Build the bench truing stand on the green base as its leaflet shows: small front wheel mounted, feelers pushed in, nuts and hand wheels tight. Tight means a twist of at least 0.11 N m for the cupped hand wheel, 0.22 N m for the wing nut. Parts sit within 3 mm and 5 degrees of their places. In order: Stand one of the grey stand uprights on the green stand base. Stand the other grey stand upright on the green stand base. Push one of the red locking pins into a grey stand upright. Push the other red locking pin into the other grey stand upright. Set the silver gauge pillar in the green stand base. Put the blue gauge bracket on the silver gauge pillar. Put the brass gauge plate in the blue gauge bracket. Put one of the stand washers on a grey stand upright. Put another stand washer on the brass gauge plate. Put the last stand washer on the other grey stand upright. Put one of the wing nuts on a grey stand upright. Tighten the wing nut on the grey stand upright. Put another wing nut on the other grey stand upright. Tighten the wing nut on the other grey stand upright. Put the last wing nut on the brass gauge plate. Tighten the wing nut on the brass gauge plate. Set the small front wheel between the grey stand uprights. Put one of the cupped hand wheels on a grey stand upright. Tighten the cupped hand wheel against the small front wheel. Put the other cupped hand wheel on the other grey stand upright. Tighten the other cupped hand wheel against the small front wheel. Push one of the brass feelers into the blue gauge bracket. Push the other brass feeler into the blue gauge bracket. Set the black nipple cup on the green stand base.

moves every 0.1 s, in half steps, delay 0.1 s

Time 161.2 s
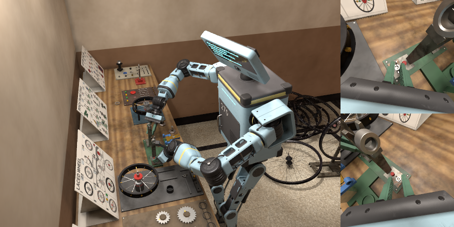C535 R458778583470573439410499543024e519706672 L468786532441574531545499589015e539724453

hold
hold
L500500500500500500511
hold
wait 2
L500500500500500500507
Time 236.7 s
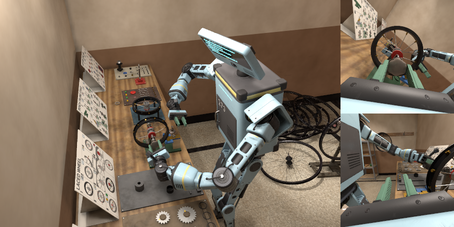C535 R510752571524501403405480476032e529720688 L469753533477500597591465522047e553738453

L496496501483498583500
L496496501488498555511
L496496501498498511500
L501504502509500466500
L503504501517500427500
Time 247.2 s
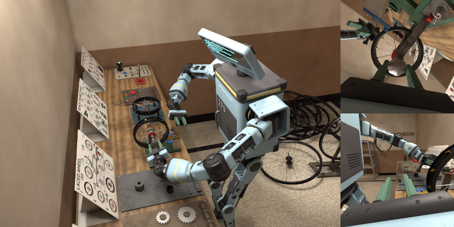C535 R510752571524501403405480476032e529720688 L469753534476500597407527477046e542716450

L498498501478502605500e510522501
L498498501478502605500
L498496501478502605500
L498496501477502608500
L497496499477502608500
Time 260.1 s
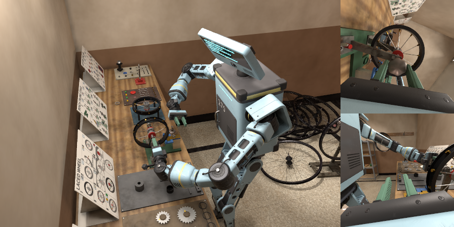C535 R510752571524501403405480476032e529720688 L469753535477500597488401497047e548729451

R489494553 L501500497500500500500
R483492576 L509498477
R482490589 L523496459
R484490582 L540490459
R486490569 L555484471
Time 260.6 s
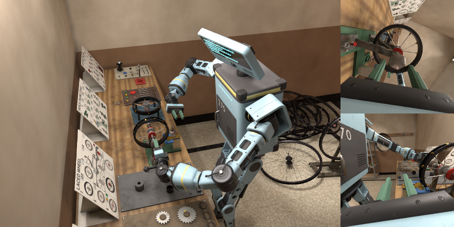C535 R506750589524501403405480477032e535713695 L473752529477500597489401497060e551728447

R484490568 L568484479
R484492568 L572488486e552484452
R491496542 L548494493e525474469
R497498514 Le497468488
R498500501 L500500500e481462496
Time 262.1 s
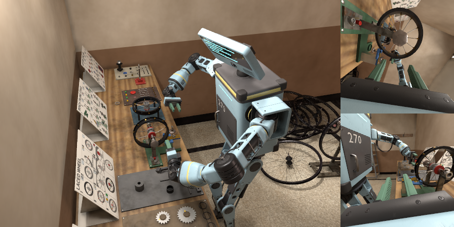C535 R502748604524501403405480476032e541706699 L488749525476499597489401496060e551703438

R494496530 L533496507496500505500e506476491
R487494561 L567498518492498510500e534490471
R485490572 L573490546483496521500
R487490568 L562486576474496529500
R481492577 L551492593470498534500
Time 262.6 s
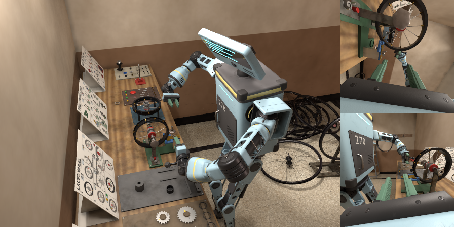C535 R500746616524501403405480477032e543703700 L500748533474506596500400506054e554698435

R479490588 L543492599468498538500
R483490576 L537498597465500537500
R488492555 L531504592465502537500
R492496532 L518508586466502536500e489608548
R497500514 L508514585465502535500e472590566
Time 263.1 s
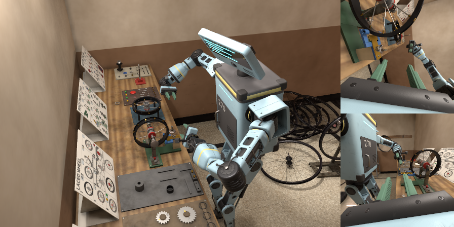C535 R495744635524501403405480477032e545700702 L511748559469528591532413537054e555714438

L502516575469502530500e460556570
R500500500 L498514563474502526500e458528563
L495520561473506525500e451512568
L489528571467510526500
L481540584460512531500
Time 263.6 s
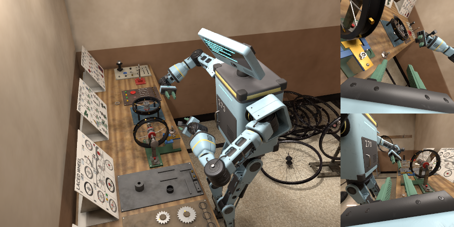C535 R495744636524501403405480476032e545700702 L511753576464542583552435555054e544728455

L474548589457514533500
L464556588454516532500
L456560579457518528500
L453560567460518524500
L454556557465516520500
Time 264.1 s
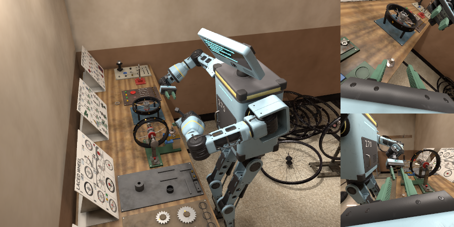C535 R495744636524501403405480476032e545700702 L501768601460564566576482563054e526719487

L463542541475512514500
L476526525485508510500
L486514512492504505500
L493508504
L497502502498500501500
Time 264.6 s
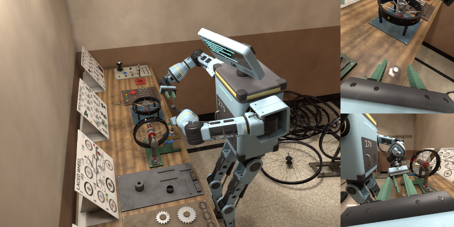C535 R495744636524501403405480476032e545700702 L493776610458570558582501558054e523713506

hold
L500500500
hold
hold
L500504500500500500473
L503520501501500497500e506522498
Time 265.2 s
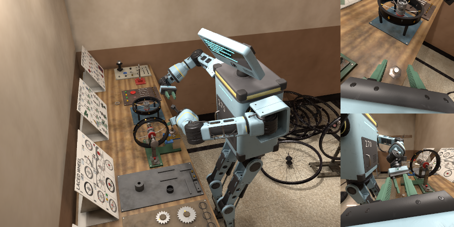C535 R495744636524501403405480477032e545700702 L493776610458570558582501558054e523713506

L507538500502500496500e509534499
L504544499502500496500e509532499
L502538499
L500522500
hold
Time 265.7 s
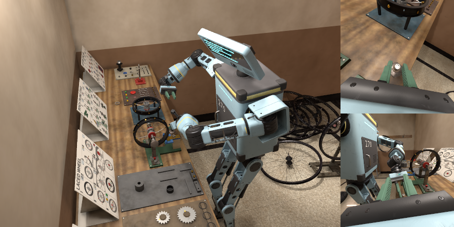C535 R495744636524501403405480477032e545700702 L494786610460571558582499558027e525719507

hold
L500500500500500500473
hold
hold
hold
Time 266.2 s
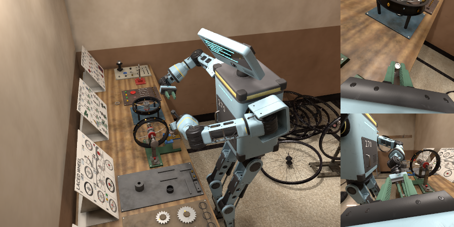C535 R495744636524501403405480477032e545700702 L494786610460571558582499558014e525720507

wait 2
L502476499502500499500
L503454498502498496500
L513450491507490486500
L527460482514480474500
L537466476519472464500
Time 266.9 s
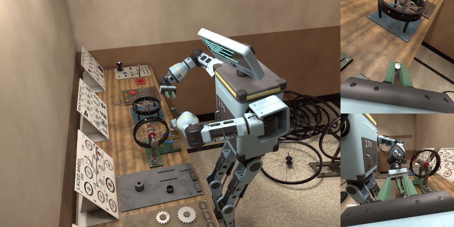C535 R495744636524501403405480477032e545700702 L495779609461571559580493560013e524716504

L543468474523466459500
L545468473525464455500
L543470472524464453500
L538472470521464452500
L534476471519464452500
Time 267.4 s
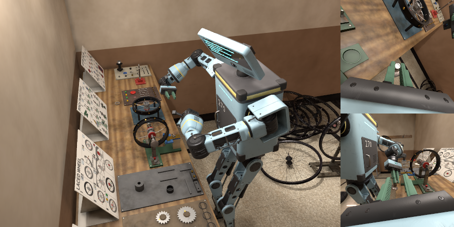C535 R495744636524501403405480477032e545700702 L505771603469571563552457574013e527723491

L528476470519464452500
L526476466518464450500
L523478466518464450500
L519480466515466450500
L516480466513466451500
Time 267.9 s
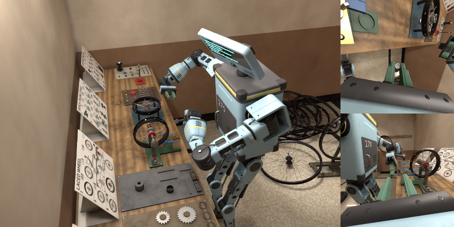C535 R495744636524501403405480477032e545700702 L515763593481571568494430571013e533731480

L513482465512466449500
L510484465511464447500
L508482464509466448500
L505484463509466448500
L501486461507466448500
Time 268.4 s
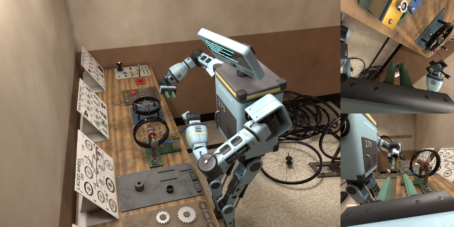C535 R495744636524501403405480477032e545700702 L518758584491569572440439552013e539736471

L498488461505466446500
L495488460504466447500
L491490458504468447500
L489490457503468446500
L484492458500468445500
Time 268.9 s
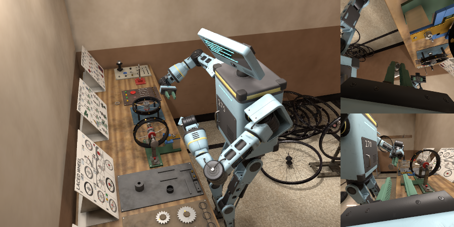C535 R495744636524501403405480477032e545700702 L517755573502567574406476524013e545738463

L480494458498468446500
L476496456497468447500
L472498454497468447500
L473496458496472450500
L475496462498476456500
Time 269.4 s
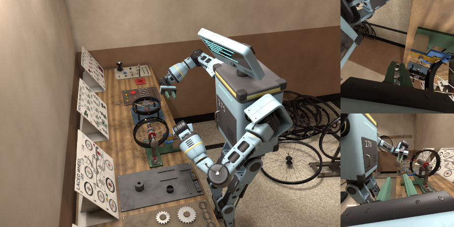C535 R495744636524501403405480477032e545700702 L513753562512564576403522496013e548737458

L482498473498482468500
L489500483499488479500
hold
L499498498
L500498500500500500500
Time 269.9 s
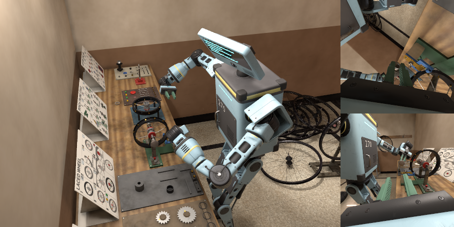C535 R495744636524501403405480477032e545700702 L508753554518561577416551480013e548736456

hold
L500500500
B496505500
B489513501
B484519501
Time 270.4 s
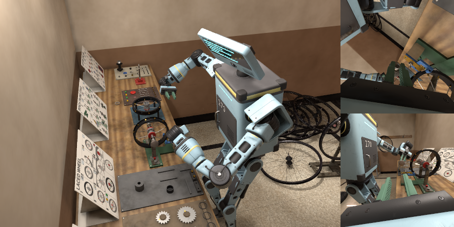C535 R496744635524500403405480477032e546700701 L508753554518561577416551479013e549736456

B483520501
B487515500
B494507500
hold
hold
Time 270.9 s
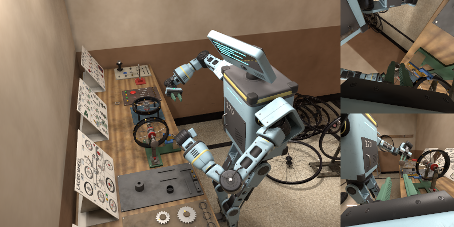C535 R505743628524501403405479476032e555700695 L518752546517561578416550479013e558736449

hold
hold
hold
hold
hold
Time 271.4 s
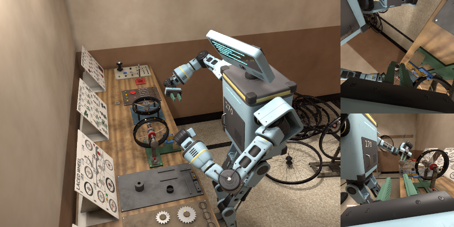C535 R504744629524501403405480476032e554700695 L517752547518561577416551479013e558736450

hold
hold
R503502479499500503536 L499498506
R504506455497500507500 L494498513
R506510436498500511500 L491500527
R505510427498500511500 L491500537
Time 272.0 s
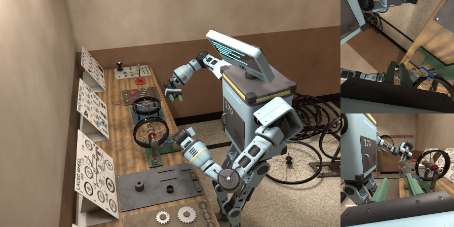C535 R505744624524500403405477476056e554701695 L516752549518561577416551479013e557736451

R505510435498500511500 L492498536
R506508443497500509500 L493498529
R504508445497500509500 L495498518
R504508440499500510500 L498498508
R504508437499500510500
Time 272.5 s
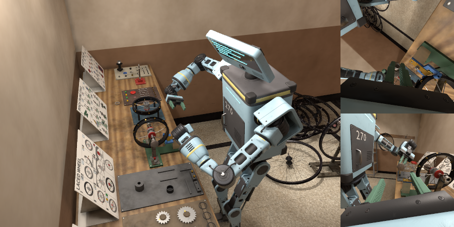C535 R506747607524500403408467477068e550706693 L514753557518561577416551479013e553737457

R505508439497500509500
R506508443497502509500 L500500500
R504508445498502508500
R504510437498500511500
R507512426496500512500e470530476
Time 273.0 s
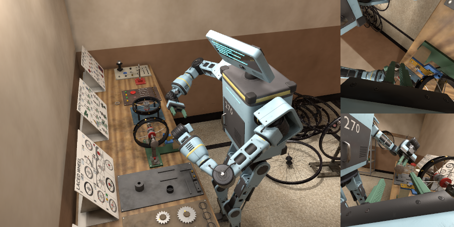C535 R508749591524500403411459478068e546712689 L514752557518561577416551479013e552737457

R509510422498500511500
R508506428498500508500
R509502444
R509502458
R505500475
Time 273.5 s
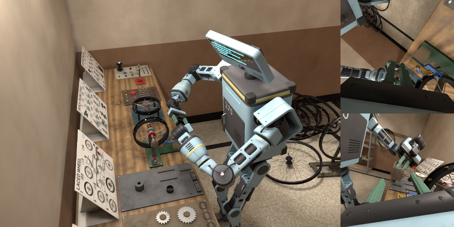C535 R510751573525499403415451479068e539720682 L514752557518561577416551479013e552737457

R502500489
hold
R500500500501500502500
hold
hold
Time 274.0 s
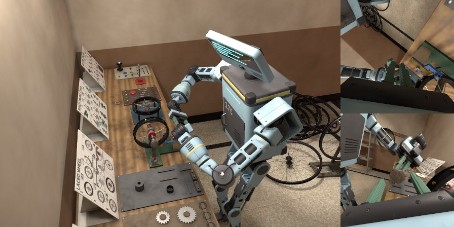C535 R511751568524500403415451479068e538722681 L514753557518561577416551479013e552737457

hold
R503502486498502501500
R504504473
R506504470499502503500
R506500472
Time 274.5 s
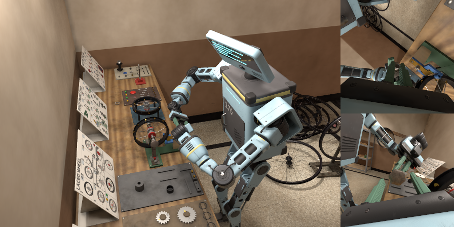C535 R511752566523500403416450480068e537723680 L514753557518561577416551479013e552737457

R503500483
hold
hold
R500500500500500500460
R500500500500500500460
R500500500500500500460
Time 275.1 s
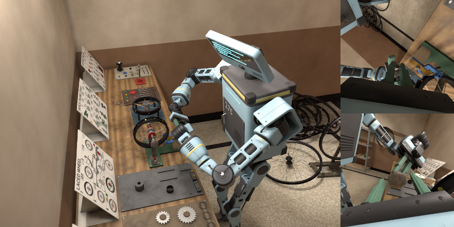C535 R512752562523500403416449480068e536725678 L514753557518561577416551479013e552737457

R500500500500500500460
R500500500500500500490
R500500500500500500490
R500500500500500500490
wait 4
L500500500500500500519
hold
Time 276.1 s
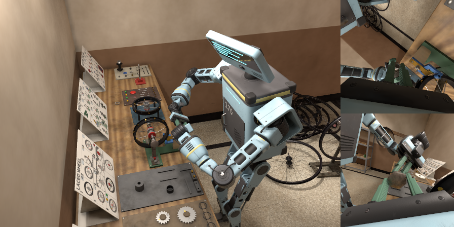C535 R512752562523500403416449480047e536725678 L514753557518561577416551479016e552737457

hold
hold
L499496496
L497488485
L494478473
L493474467
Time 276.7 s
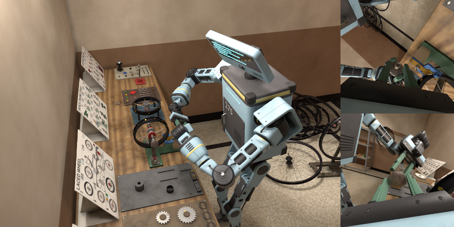C535 R512752562523500403416449480047e536725678 L514751556518561577416551479032e552736456

R492494510 L491476468
R476484530 L494482476
R456476553 L496488486
R441474570500498500500e503464515
R438478574e499468510
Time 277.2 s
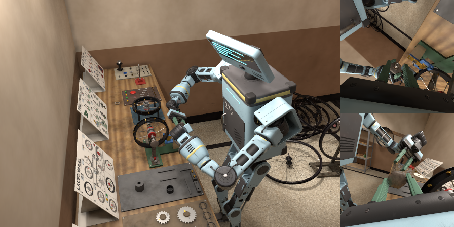C535 R507749568523500403416449480047e537722681 L512746549518561577416551479032e553733452

R440484568 L500500500
R447496561
R452500558
R448506560
R439516571
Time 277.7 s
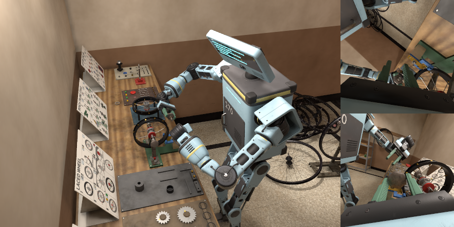C535 R491746586524500403416449479047e536717682 L512746548518561577416551479032e553733452

R429524570
R422528553
R419524522e444524441
R421512485e435518430
R424504461
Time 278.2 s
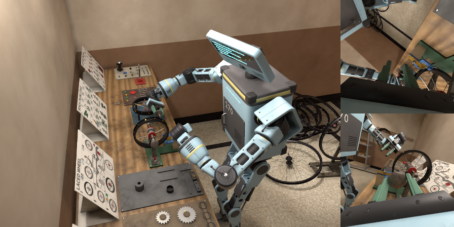C535 R472752601524500403416449479047e528722673 L512746549518561577416551479032e553733452

R429502451
R448504453500500500500
R472508457
R490508466
R497504481
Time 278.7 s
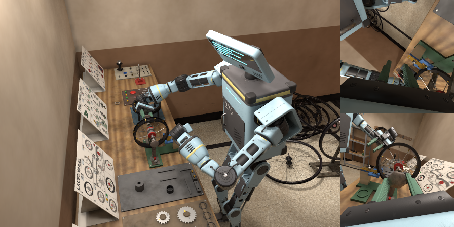C535 R456753590524500403416449479047e515725653 L512746548518561577416551479032e553733452

hold
R499500498
hold
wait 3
R501500497
R503502493503502501500
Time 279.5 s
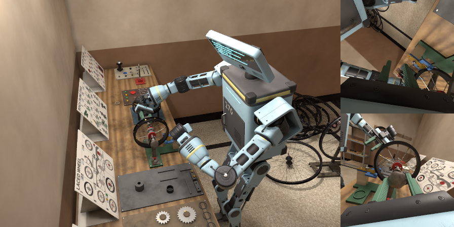C535 R456753587524500403416449479047e514726651 L512746548518561577416551479032e553733452

R505502490503504501500
R505500490
R502500489
R501498490
R502498489
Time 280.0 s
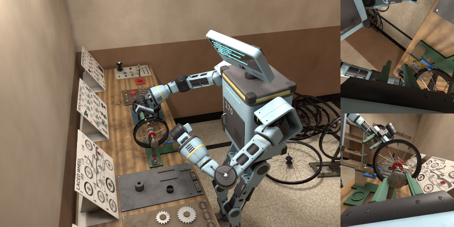C535 R457754585522501403416449480047e515726654 L512746548518561577416551479032e553733452

R502500489
R502500489
R502500489
R503500491
R503500491
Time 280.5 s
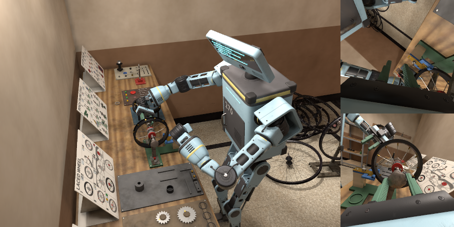C535 R457754582522501403416449480047e516726654 L512746548518561577416551479032e553733452

R500500500
hold
hold
hold
hold
hold
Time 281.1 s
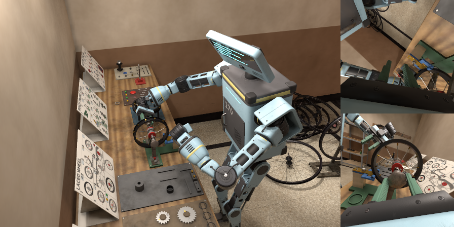C535 R457754582522501403416449480047e516726653 L512746548518561577416551479032e553733452

R500500500506500477500
R502500499512500449500
R502500499517500424500
R502500499523500404500
R502500499525500393500
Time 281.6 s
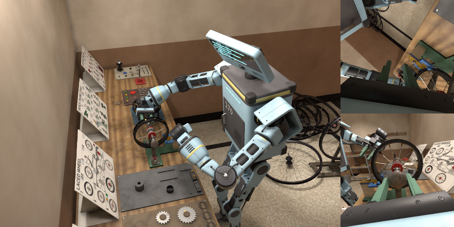C535 R457754582523501403403492477047e515725653 L512746549518561577416551479032e553733452

R500500500525500388500e490484495
R500500500525500388500
R500500500524500391500
R500500500524500391500
R500500500524500391500
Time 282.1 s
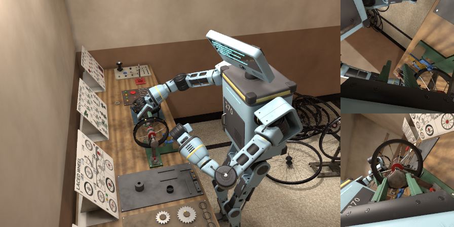C535 R458754582524500403446583487047e513722653 L512746548518561577416551479032e553733452

R500500500523500389500e491486494
R500500500525500388500
R500500500523500389500
R500500500523500389500
R500502500524500391500
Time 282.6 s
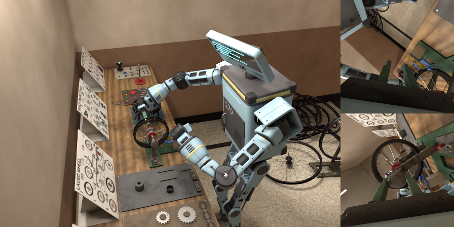C535 R458753582524499403535593508047e512719652 L512746548518561577416551479032e553733452

R500502500524500391500
R500502500523500389500e492488496
R500502500523500389500
R500502500524500391500
R500502500526500390500
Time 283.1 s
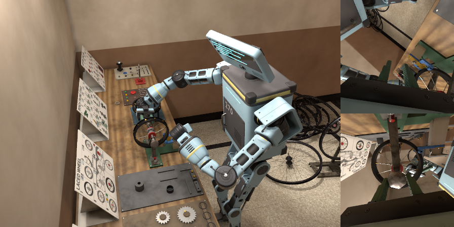C535 R458753581523498403596515522047e510716651 L512746548518561577416551479032e553733452

R500502500526500390500
R500502500526500390500e493482497
R500502500526500390500
R502502499524500394500
R503502501520500413500
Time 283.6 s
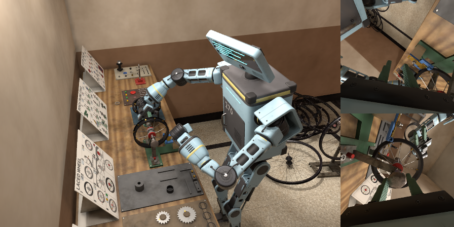C535 R457753581521499402552415512047e509712650 L512746548518561577416551479032e553733452

R503502501514498441511
R503502501502496489500
R500500500491496534500
R500500500485498572500
R500500500479500595500
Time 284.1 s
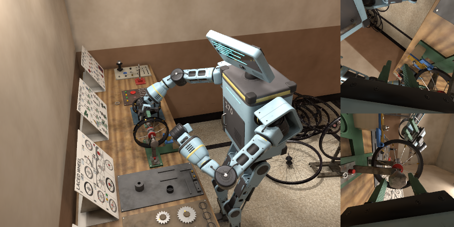C535 R458754581523500403538408509058e508712650 L512746548518561577416551479032e553733452

R500500500475500605500
R500500500476500606500
R500500500476500606500
R500500500476500606500
R500500500475502605500
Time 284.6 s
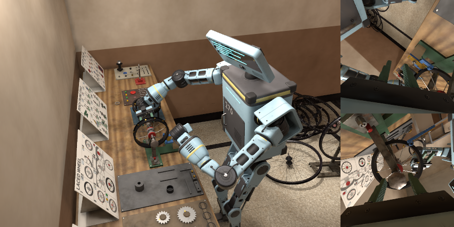C535 R458754581523500403596483523058e510715651 L512745548518561577416551479032e553733452

R500500500476502606500e506506506
R500500500476500606500
R500500500476500606500
R502504499477500604500
R500500500475500605500
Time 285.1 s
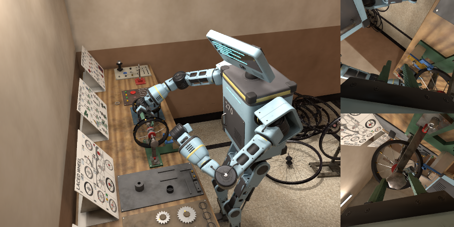C535 R458754581523500403565575515058e512719652 L512746548518561577416551479032e553733452

R500498500476500606500
R500500500477500604500e503506505
R500500500475500605500
R500500500476500606500
R498498501476500606500
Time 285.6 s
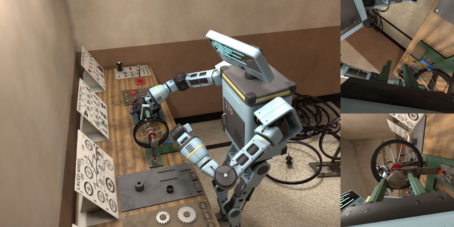C535 R458754581523500403472596493058e513722653 L512746548518561577416551479032e553733452

R498500501476500606500
R500502500475500605500e506510498
R500500500477500596500
R500500500486500562500
hold
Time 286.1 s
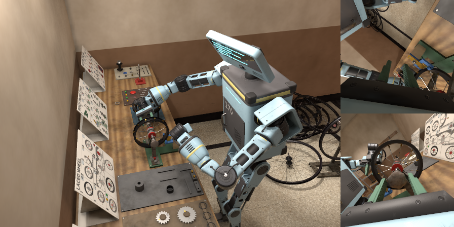C535 R458754581523500403407531478058e515725653 L512745548518561577416551479032e553733452

hold
hold
R500500500490500543500
R499500498479500588500
R501502497475500605500
